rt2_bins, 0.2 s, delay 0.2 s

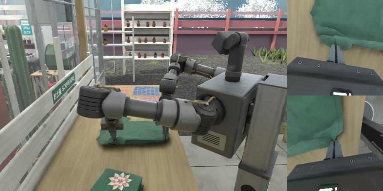R 341 57 856, -13 14 -98, -74 -67 1, 3. L 525 276 888, 20 -22 -95, -75 -67 0, 3. Base. Camera -200 906 1486, 59 -72 -36, -77 -64 0

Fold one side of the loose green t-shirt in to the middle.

0 125 131 121 126 125 128 253 124 133 115 124 125 128 251 128 128 128
